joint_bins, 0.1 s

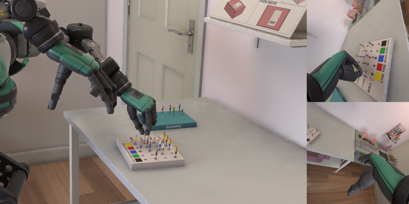R joints 69 130 -32 123 120 -65 9, 370 -418 294, 0 0 -100, 100 0 0, 96, tips 15 -12 123, 21 106 124, 4 106 125, -13 107 122, -28 104 102. L joints 103 44 -97 121 44 -64 53, 532 51 63, 20 13 -97, -84 53 -11, 0, tips 15 -39 124, 16 -56 125, 7 -44 72, -9 -41 65, -21 -39 58. Torso joints 159. Camera 438 -1421 614, 8 95 -30, 100 -7 4

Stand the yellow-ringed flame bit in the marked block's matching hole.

128 128 128 128 128 128 128 255 128 128 128 128 128 128 128 128 128 128 128 128 128 128 128 127 127 127 127 127 128 128 1 128 128 128 128 128 128 128 128 128 128 128 128 128 128 128 128
